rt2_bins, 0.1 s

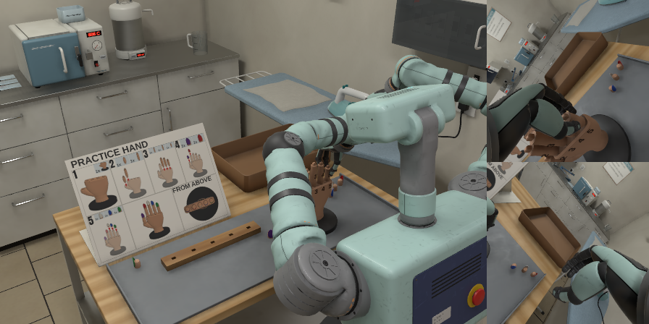R 517 -365 274, 0 0 -100, 100 9 0, 28, tips 13 19 104, 18 60 105, 3 60 105. L 499 -181 175, 0 6 -100, -100 -1 0, 11, tips 12 -26 104, 18 -50 106, 3 -50 104. Base. Camera -397 649 881, 75 -45 -49, -53 -85 -3

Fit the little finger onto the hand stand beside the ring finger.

0 128 128 128 128 128 128 165 128 128 128 128 128 128 128 128 128 128 128 128 128 128 128 215 128 129 128 128 127 128 128 127 128 128 128 128
